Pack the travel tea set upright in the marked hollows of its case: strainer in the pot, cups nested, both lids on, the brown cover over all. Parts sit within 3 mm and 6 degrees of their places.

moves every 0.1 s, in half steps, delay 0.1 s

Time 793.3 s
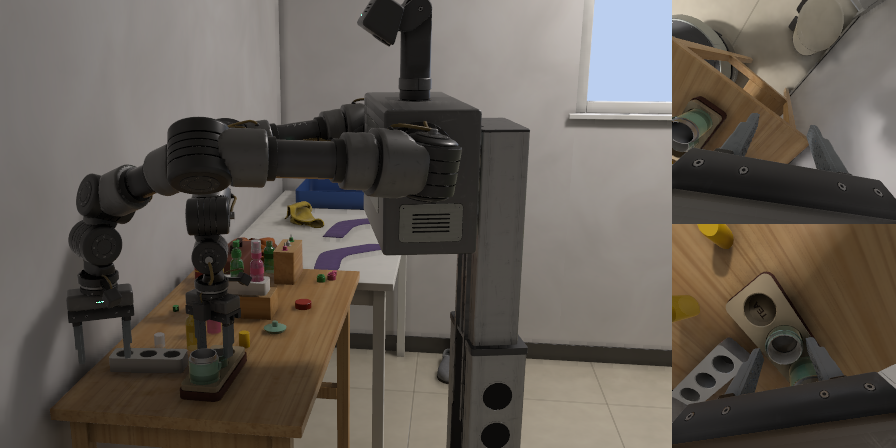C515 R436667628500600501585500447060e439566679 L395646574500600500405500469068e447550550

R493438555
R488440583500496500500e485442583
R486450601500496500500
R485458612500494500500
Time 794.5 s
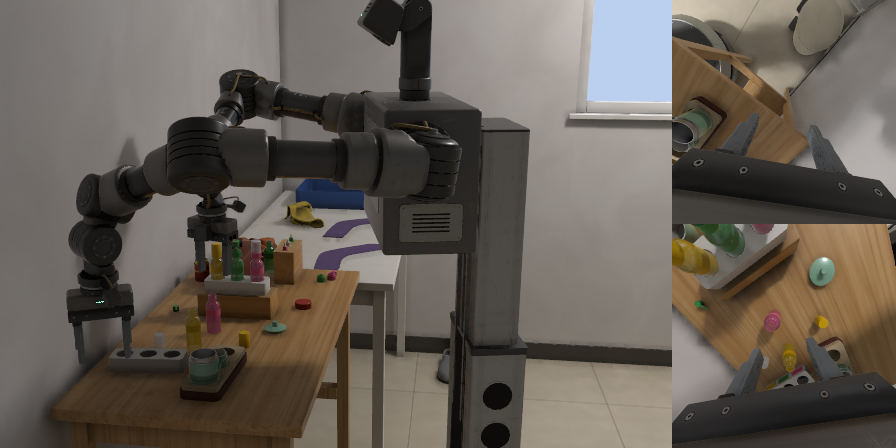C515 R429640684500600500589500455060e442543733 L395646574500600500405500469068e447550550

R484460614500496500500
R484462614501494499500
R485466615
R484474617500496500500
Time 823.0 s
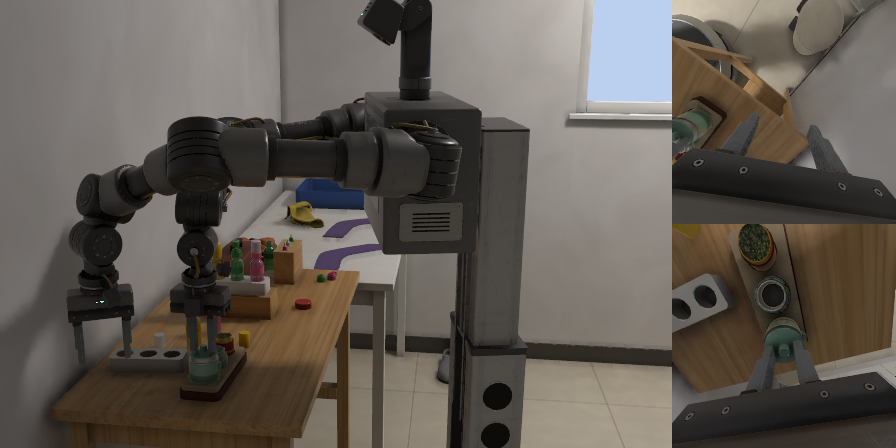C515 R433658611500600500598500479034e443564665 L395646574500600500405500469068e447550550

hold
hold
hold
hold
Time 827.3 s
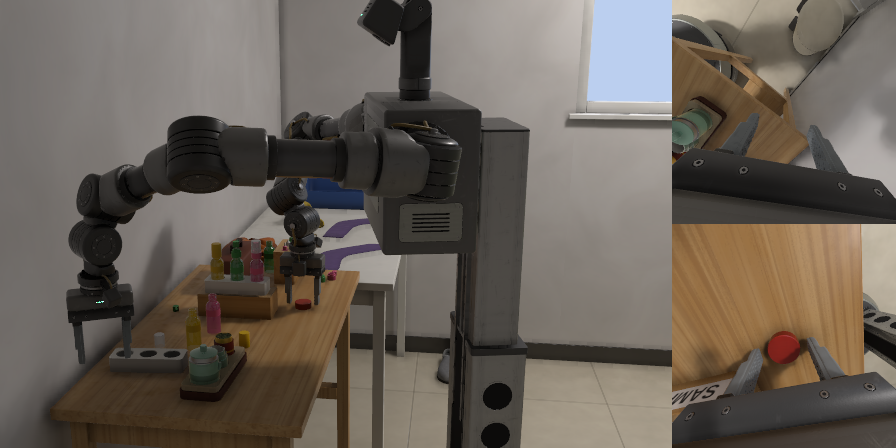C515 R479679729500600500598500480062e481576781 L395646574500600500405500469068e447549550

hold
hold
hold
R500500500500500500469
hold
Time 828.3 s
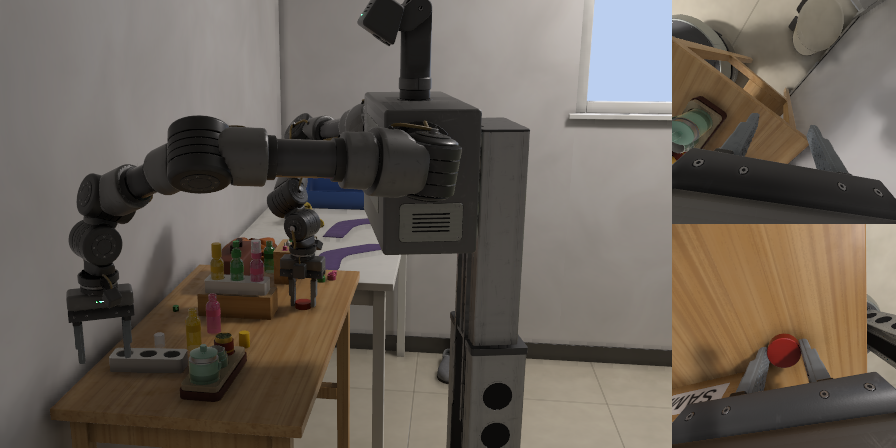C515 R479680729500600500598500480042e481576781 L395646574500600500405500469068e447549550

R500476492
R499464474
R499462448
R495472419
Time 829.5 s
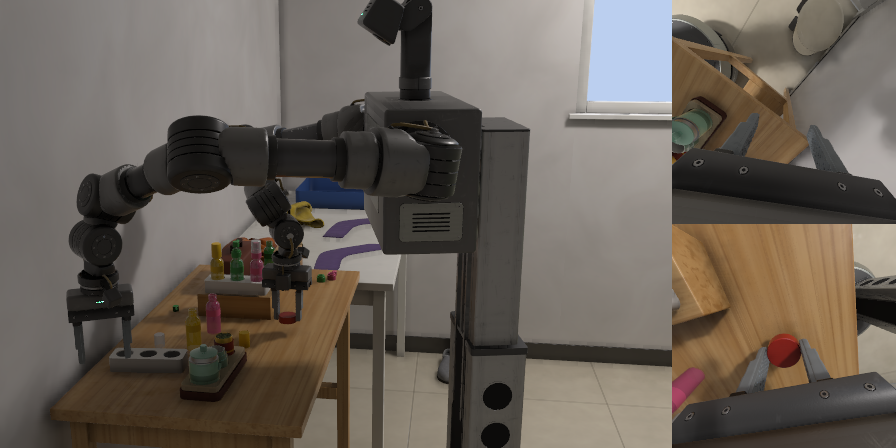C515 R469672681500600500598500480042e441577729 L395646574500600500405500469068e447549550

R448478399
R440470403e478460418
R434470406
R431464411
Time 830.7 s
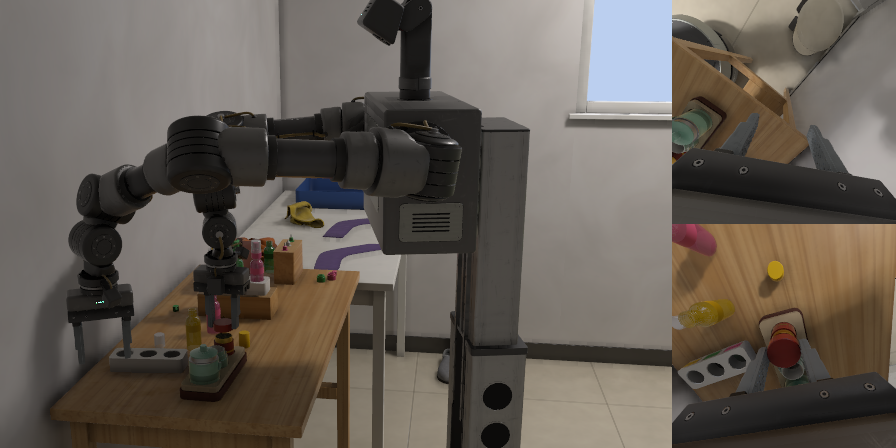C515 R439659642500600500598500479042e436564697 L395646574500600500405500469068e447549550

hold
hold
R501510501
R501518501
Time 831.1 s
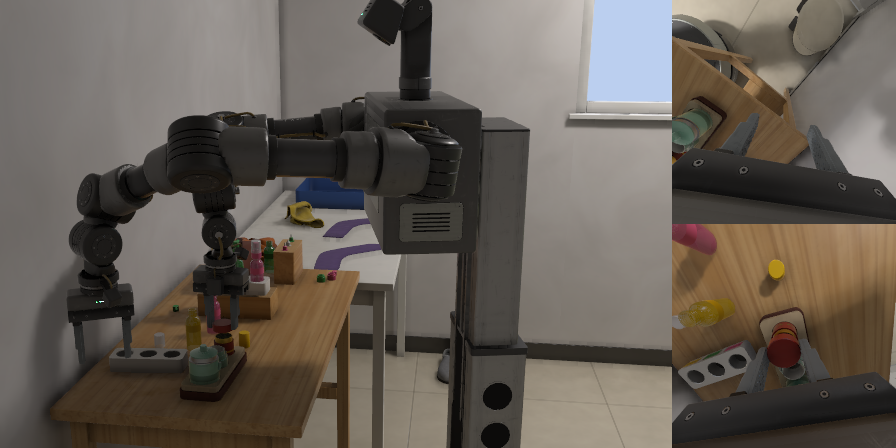C515 R439659642500600500598500479042e436564697 L395646574500600500405500469068e447549550

R501524501
R500522500
R501518501
R501514499
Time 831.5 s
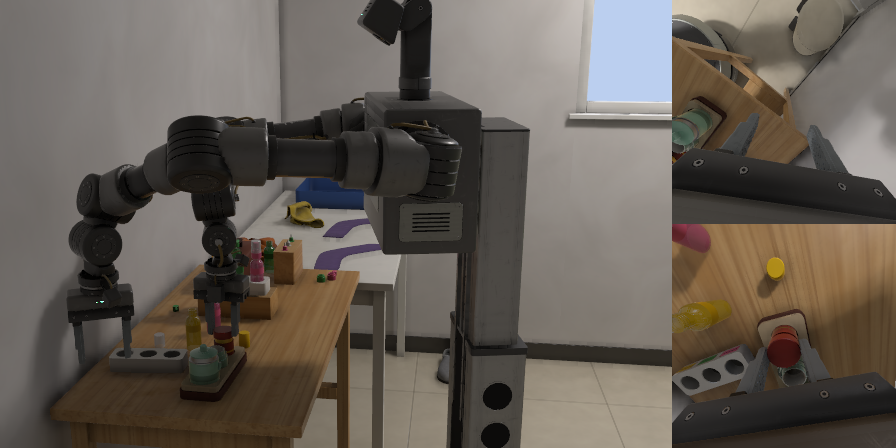C515 R439664642500600500598500479042e436567696 L395646574500600500405500469068e447549550

R500516500
R500520500
R501520501
R501524501501500499500
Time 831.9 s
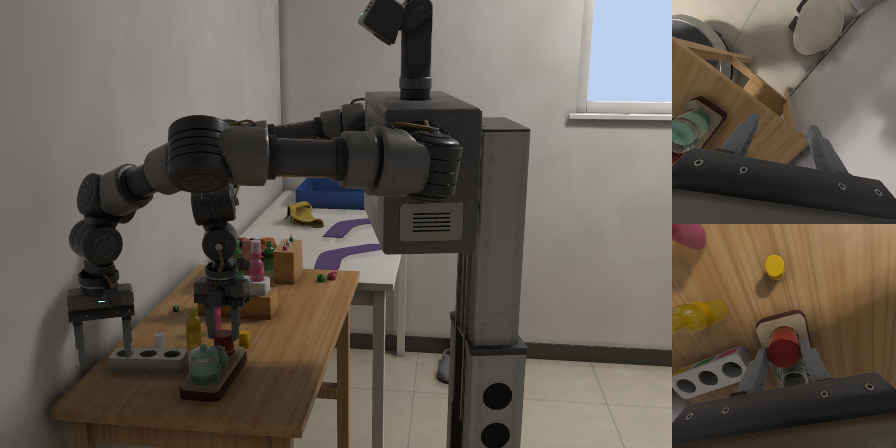C515 R439666642499600500598501479042e436569696 L396646574500600500405500469068e447549550

R501524501
hold
R501508501
R501498501e499490499
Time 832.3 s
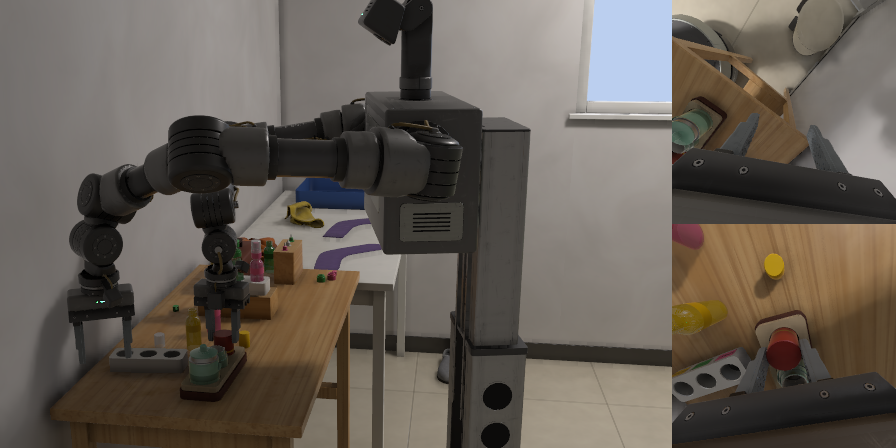C515 R439667642500600500598500479042e437570696 L395646574500600500405500469068e447549550

R501496501
hold
hold
hold
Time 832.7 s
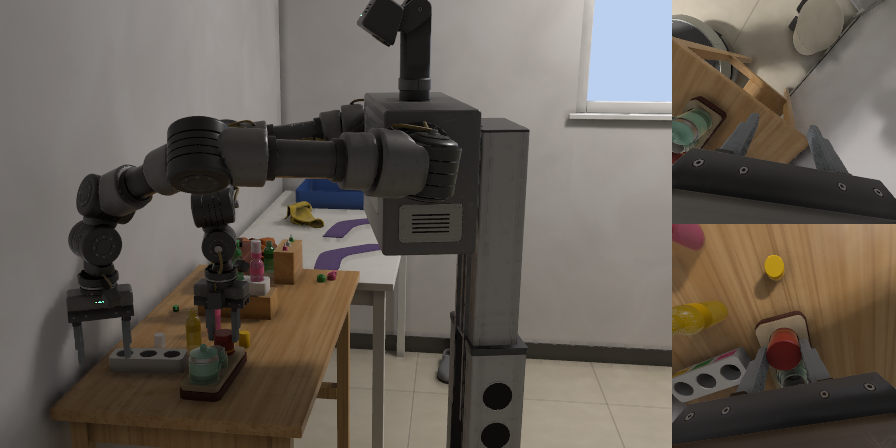C515 R439667642500600500598500479042e436569695 L395646574500600500405500469068e447549550

hold
R500500500500500500515
R500498500
R500498500
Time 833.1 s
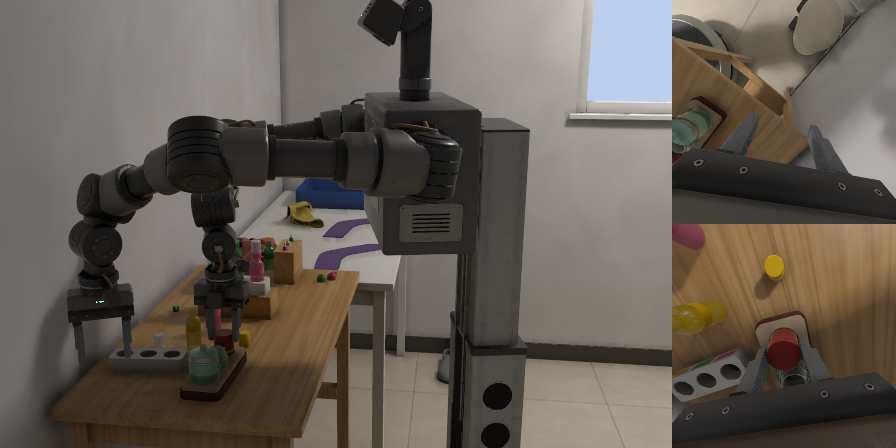C515 R439666642500600500598500479051e436569695 L395646574500600500405500469068e447549550

hold
hold
R500498500
R500490500
R500474500
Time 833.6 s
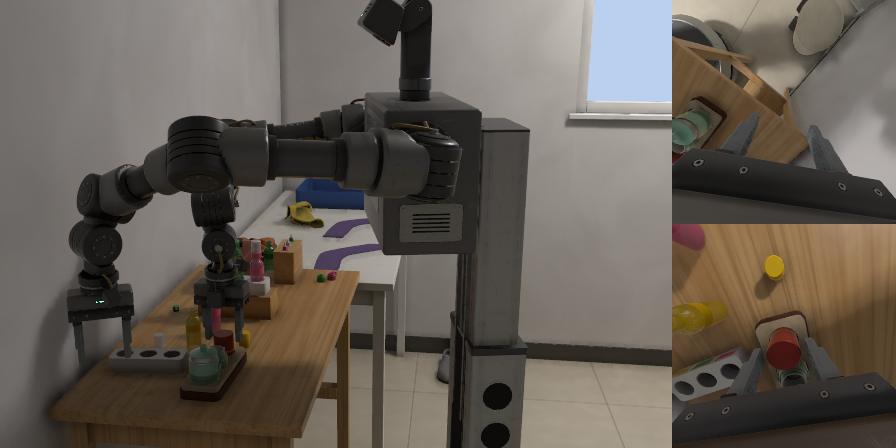C515 R439666642500600500598500479057e436569695 L395646574500600500405500469068e447549550

R500452508
R499428520
R497422545
R493434576
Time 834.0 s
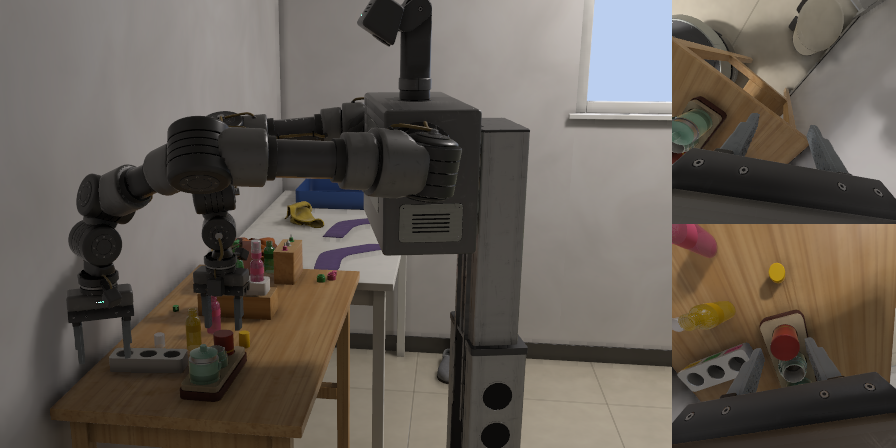C515 R439658644500600500598500479057e436563698 L395646574500600500405500469068e447549550

R489450601500498500500e506456602
R485460612e512446613
R485464615e521440607
R484466617e528448606
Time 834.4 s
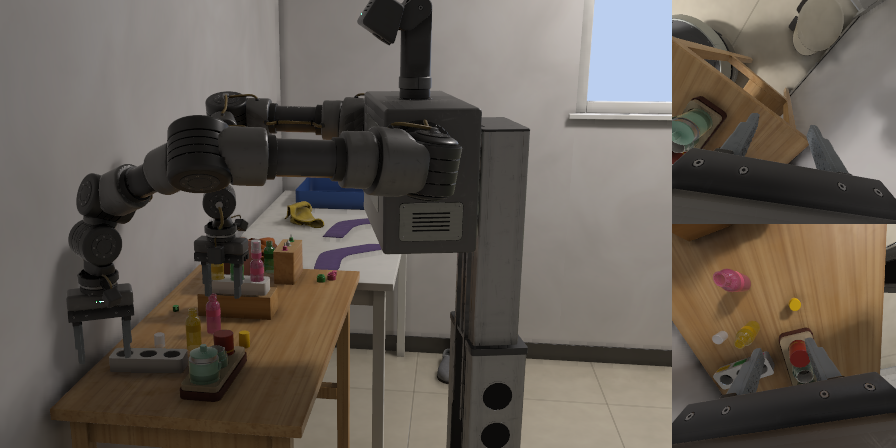C515 R437646661500600500598500480057e437553716 L395646574500600500405500469068e446549550

R482464615501498499500e535462608
R481464614e541470606
R482466615e548474605
R479464615500500500500e554472599
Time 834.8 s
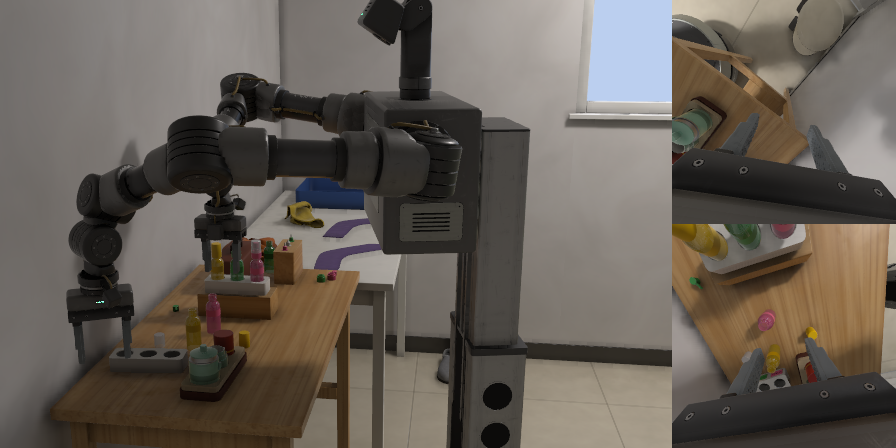C515 R433640684500600500598500481057e443544737 L395646574500600500405500469068e447549550

R479468615500498500500
R479468615
R482476618
R483484619
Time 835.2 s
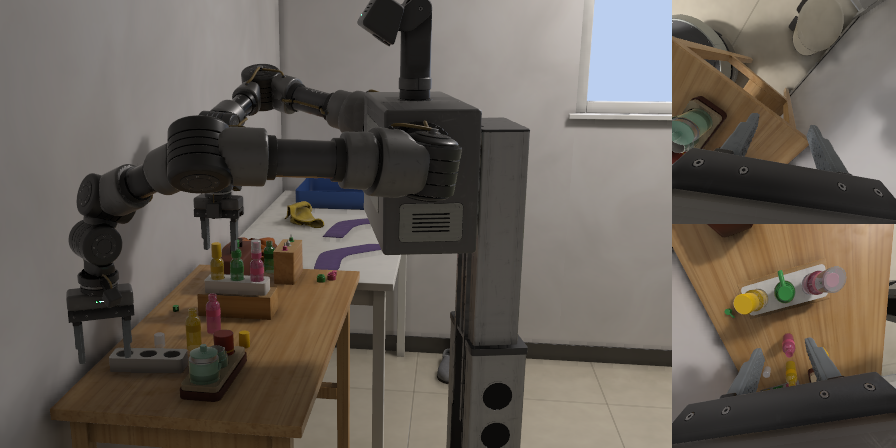C515 R429633706500600500598500482057e455540756 L395646574500600500405500469068e447549550

R486496620500498500500e557502564
R486506620e556508560
R489516620e551514551
R493528616e547518544
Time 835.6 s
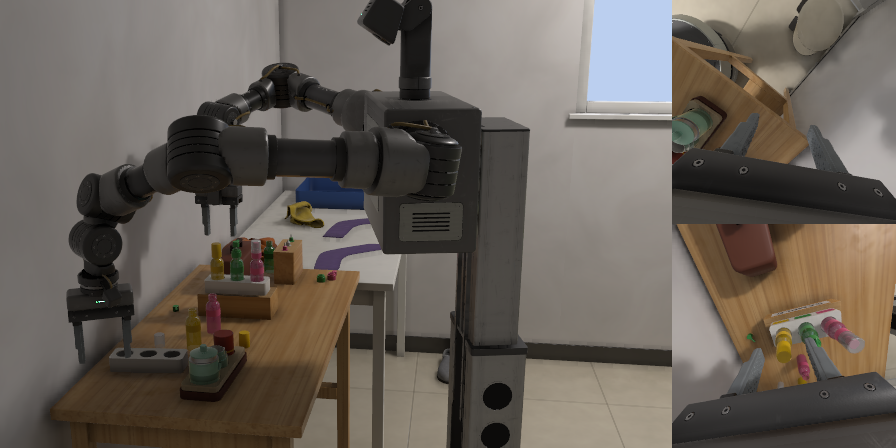C515 R426631730500600499598500483057e467541770 L395646574500600500405500469068e447549550

R496534616503498500500e546526542
R500538618e542534538
R505538616e542530535
R508540614
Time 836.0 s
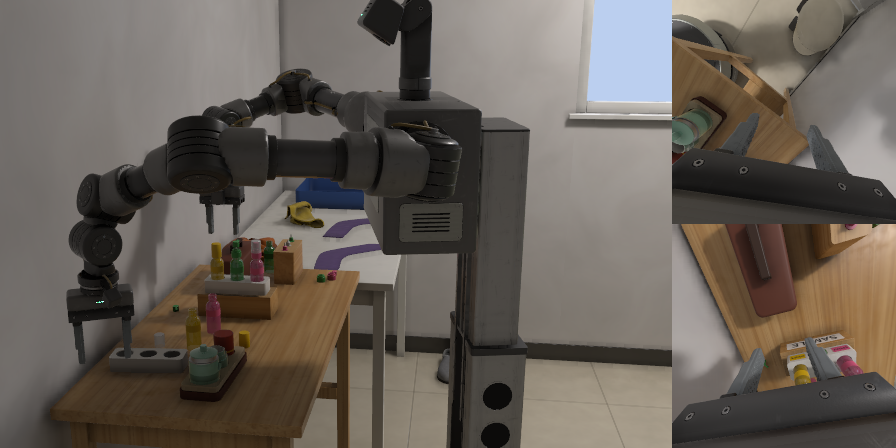C515 R426637753500600500599500484057e476546779 L395646574500600500405500469068e447549550

R512538613500498500500
R514536606
R514530587
R513522563
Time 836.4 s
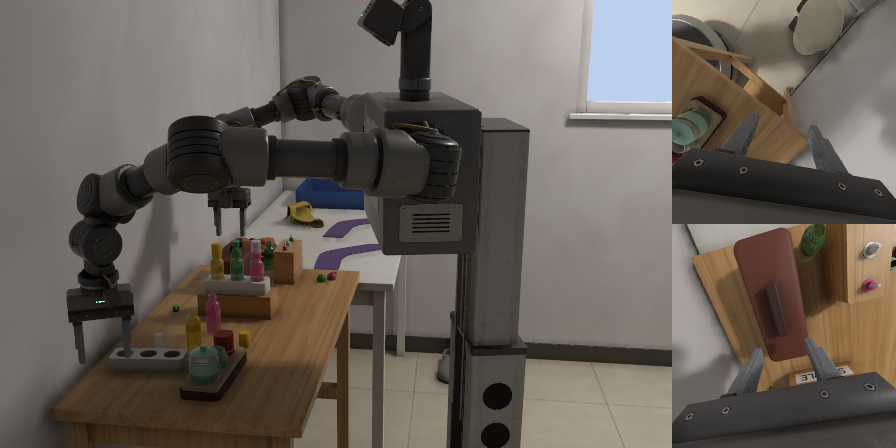C515 R428645775501600499599499485057e482551784 L395646574500600500405500469068e447549550

R507510534
R503504516
hold
hold
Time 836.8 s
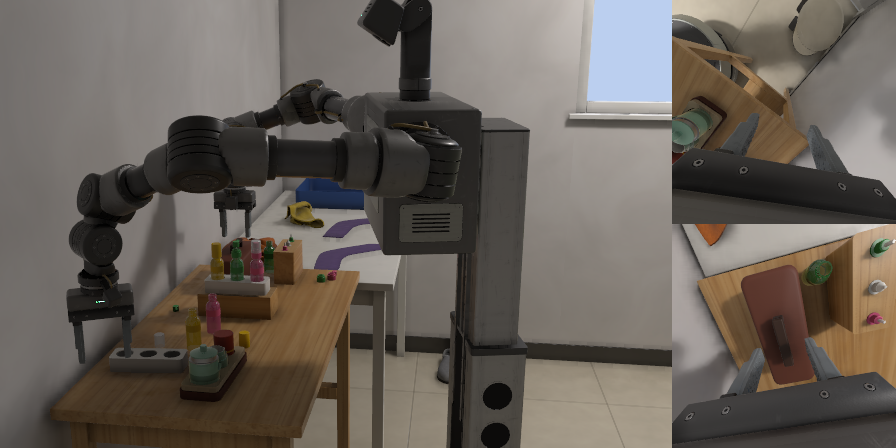C515 R430648784500600499599500485057e485553785 L395646574500600500405500469068e447549550

hold
R500514497501500501477
R499530496
R499538496e493526498
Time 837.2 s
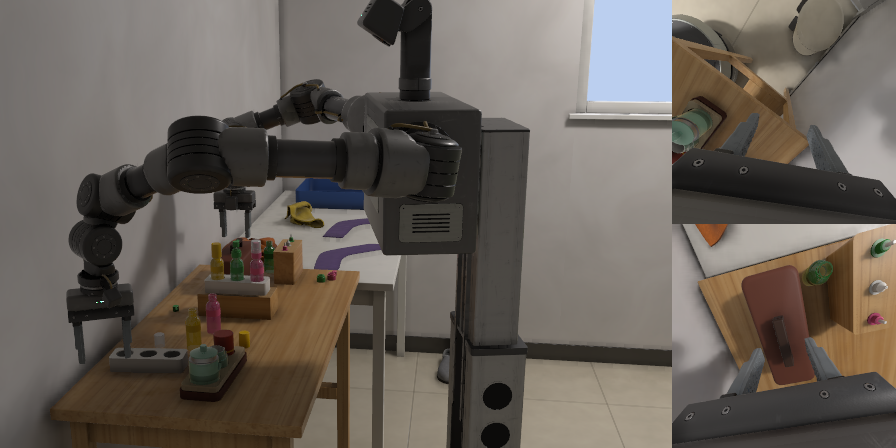C515 R429649784500600500599500485057e485553785 L395646574500600500405500469068e447549550

R499534499e495526497 Le500504497
R501522501
hold
R500498500
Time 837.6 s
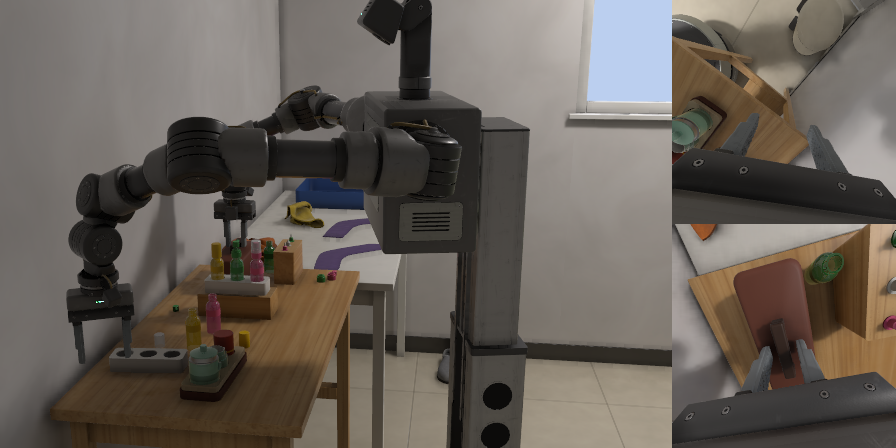C515 R429656784500600500599500485034e483557785 L395646574500600500405500469068e447550550

hold
hold
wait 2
R500500500500500500472
hold
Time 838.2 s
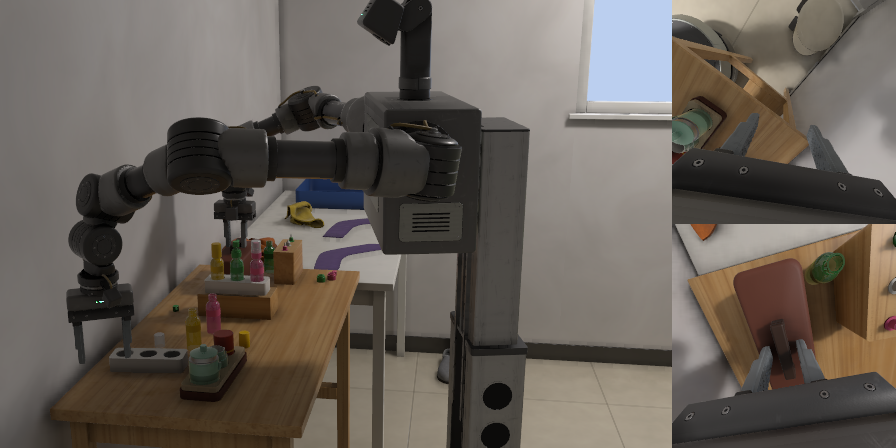C515 R429656784500600500599500485034e484557785 L395646574500600500405500469068e447550550

hold
hold
hold
hold
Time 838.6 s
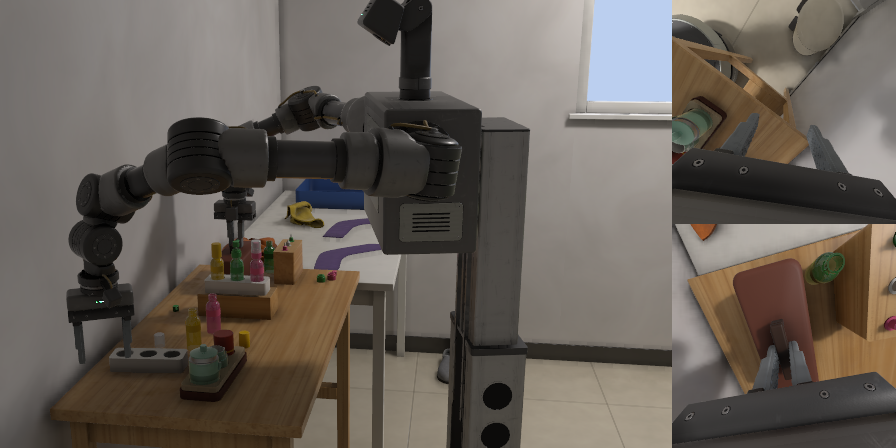C515 R429656784500600500599500485015e483557785 L395646574500600500405500469068e447550550

R500490500
R500472500
R500444497
R502412496
R501392486
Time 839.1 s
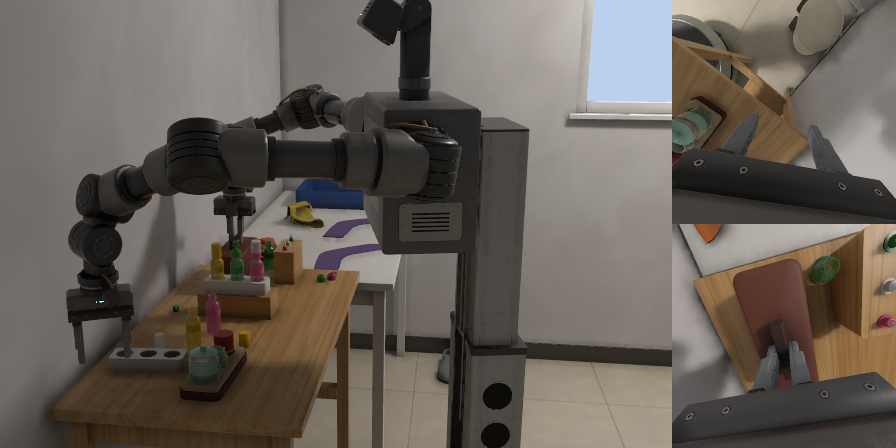C515 R429651784500600500599500485015e485556785 L395646574500600500405500469068e447550550

R502386469
R500390449e504444496
R501400432e494432487
R500406419e487426479
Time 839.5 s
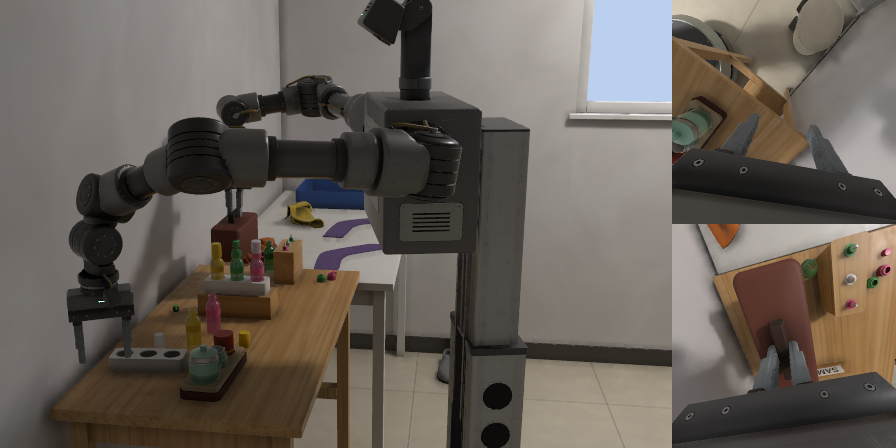C515 R429630779499600500599501485015e488548786 L395646574500600500405500469068e447550550

R501410414e488432478
R501416411e482438473
R501424405e478434466
R499444397e471436459
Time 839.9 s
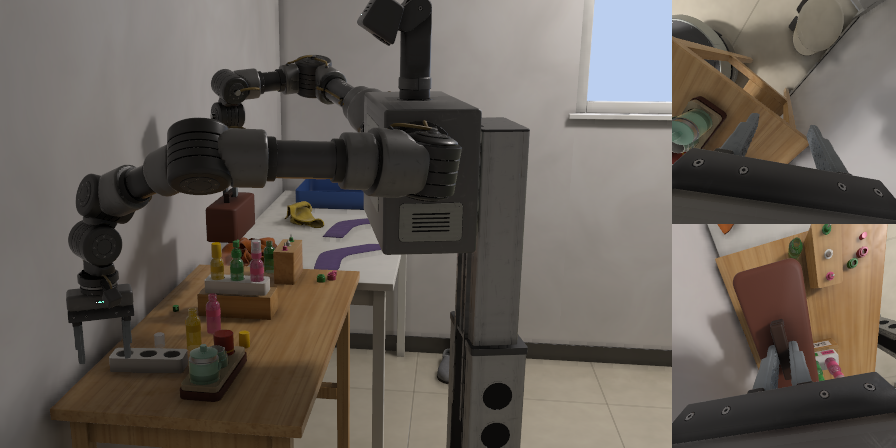C515 R429611760499600500599501485015e484531781 L395646574500600500405500469068e447550550

R496466388499502499500e462450454
R495486381e452466452
R494496374e445474447
R494500376e442478442
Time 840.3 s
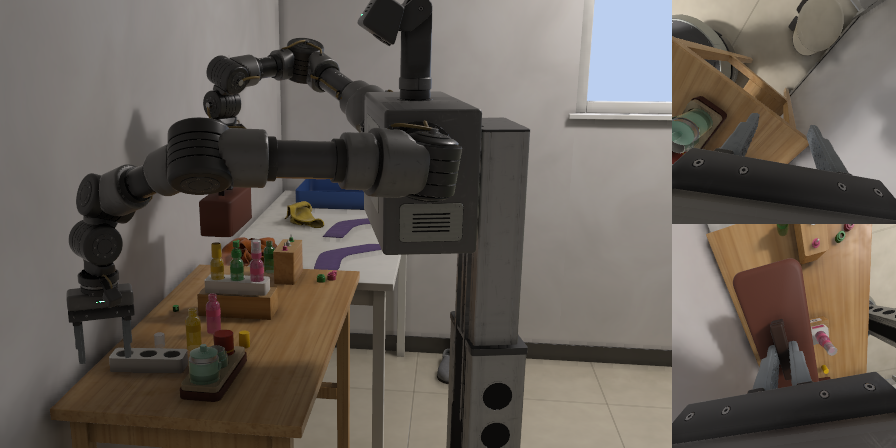C515 R429605742500600500599500484015e479524774 L395646574500600500405500469068e447550550

R496502378e441482434
R496502378e442484432
R496502375e439484423
R497500374e441484416
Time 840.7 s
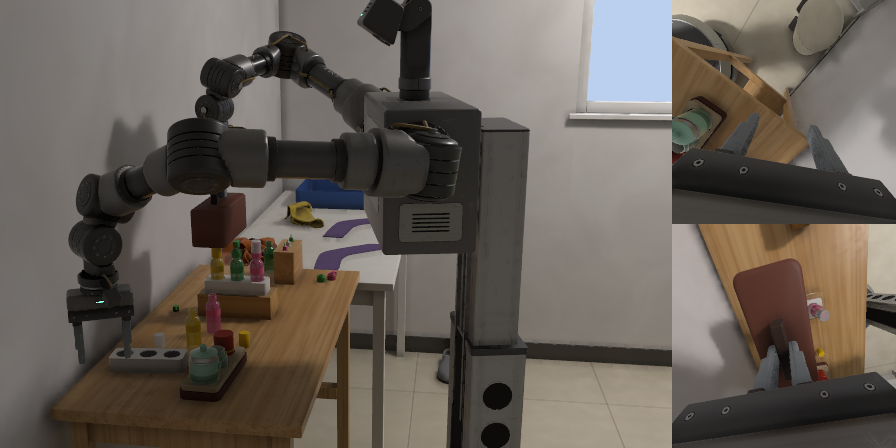C515 R427605718500600500599500483015e467520762 L395646574500600500405500469068e447550550

R499500375500500500500e445486412
R498504378e448492409
R501510378e450498405
R503516380e453504402
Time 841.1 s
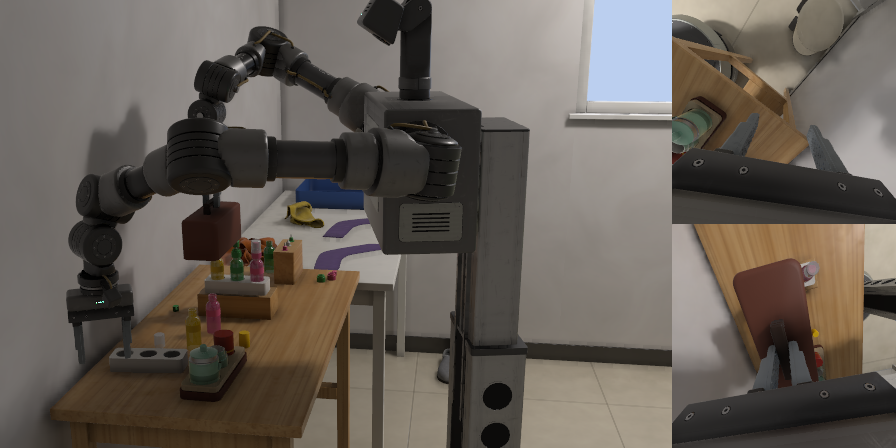C515 R427605694500600501599500483015e456517744 L395646574500600500405500469068e447550550

R505522383499502501500e457510401
R508526383e462514400
R512530385e466518399
R512530385e472520396
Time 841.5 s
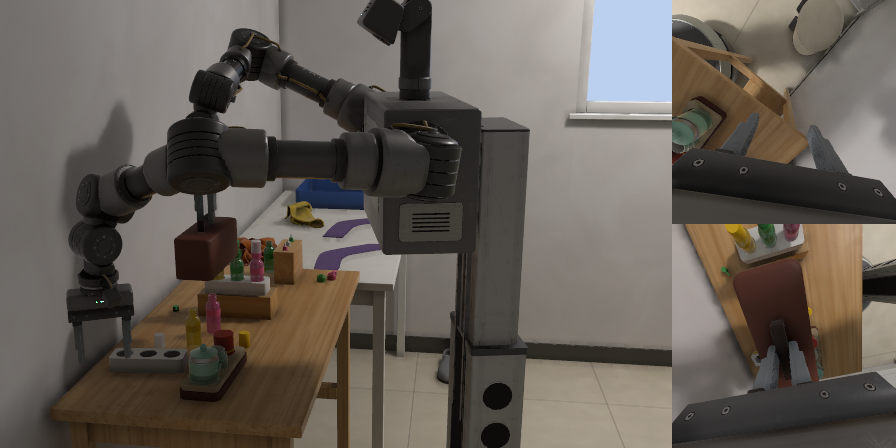C515 R427610671500600500598500482015e447519725 L395646574500600500405500469068e447550550

R516530383e478522391
R521528385e483526391
R523530385e491526390
R526534391e496530394
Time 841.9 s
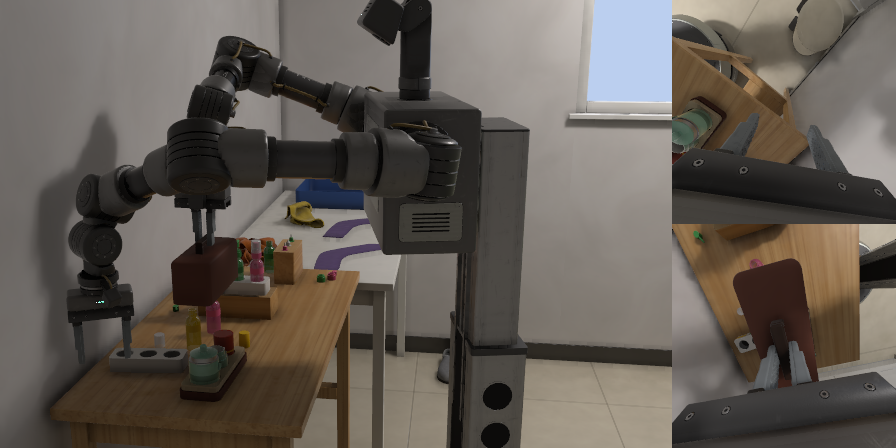C515 R430616648500600500598500482015e442523704 L395646574500600500405500469068e447550550

R527538401500502500500e500532404
R524540422e500534422
R514536453e500530452
R505528479e498522477
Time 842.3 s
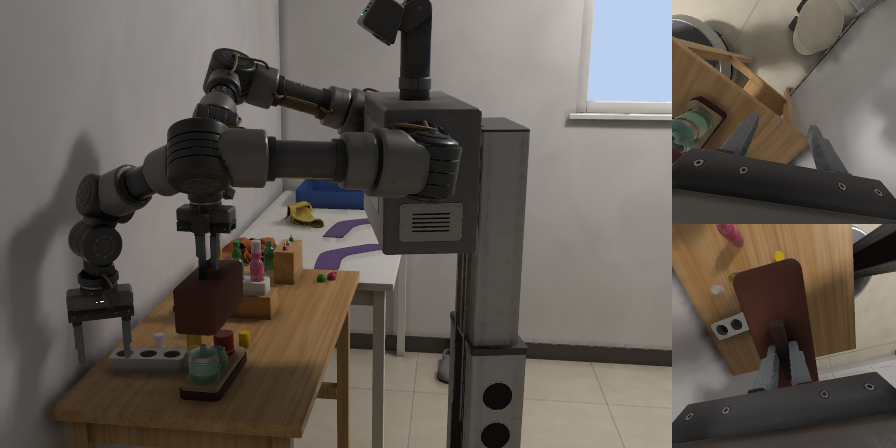C515 R435623628500600501598500481015e442530684 L395646573500600500405500469068e447550550

Re499510493
hold
R501498501
hold
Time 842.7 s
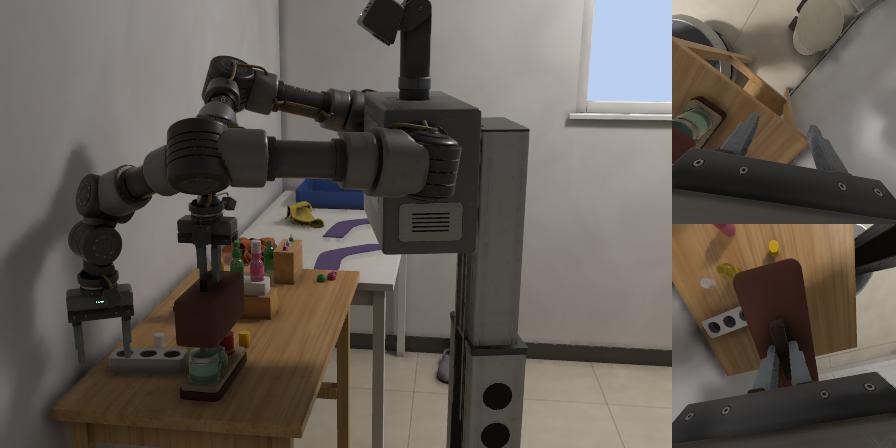C515 R436627626500600500598500481015e442532681 L395646574500600500405500469068e447550550

hold
hold
R500508500
R501518501
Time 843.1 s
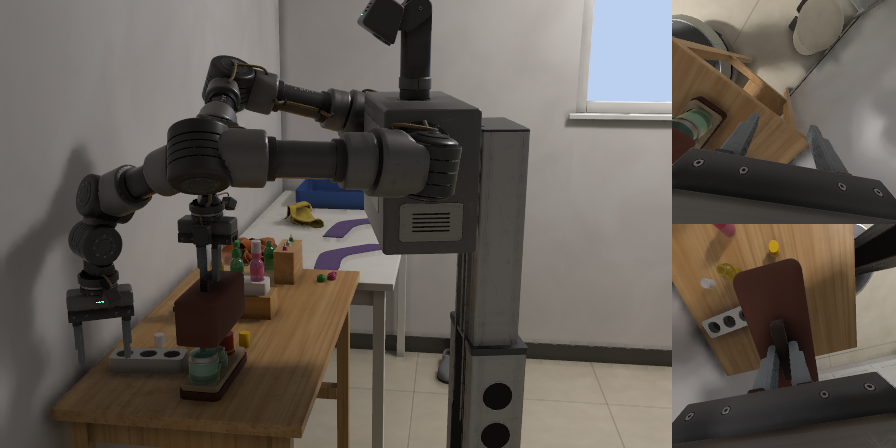C515 R436627625500600500598500481015e442532681 L395646574500600500405500469068e447550550

R501534501
R500546500
R500554500
R500554500
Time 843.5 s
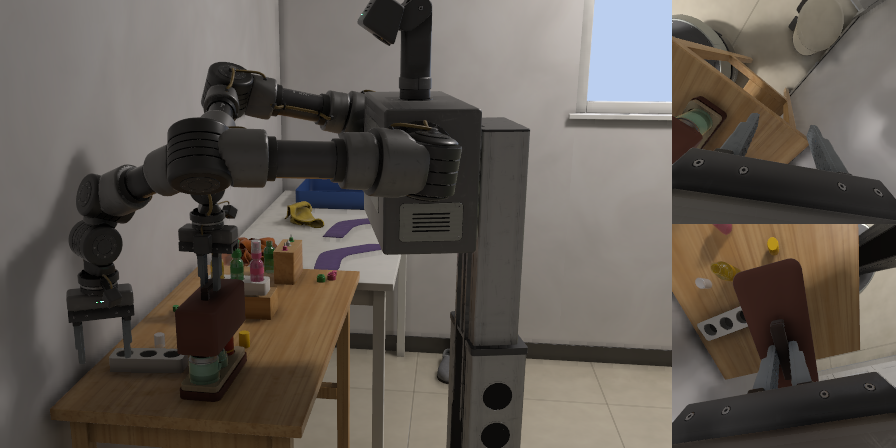C515 R436633626500600500598500481015e441537681 L395646574500600500405500469068e447550550

R503550500
R501546501
R500538500
R500532500e499516496
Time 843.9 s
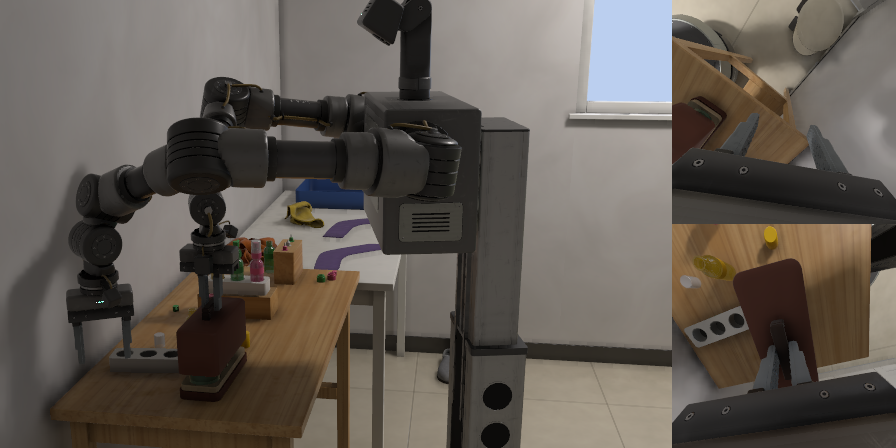C515 R436643626500600500598500482015e439545679 L395646574500600500405500469068e447550550

R500526500
R500524500
R501524501
R501526501
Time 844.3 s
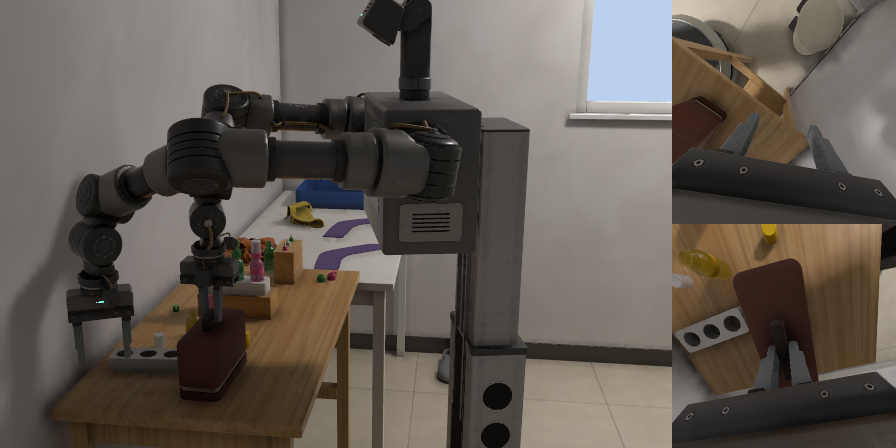C515 R436649626500600500598500481015e439548678 L395646574500600500405500469068e447550550

R501528501
R500528500
R500524500
R500522500
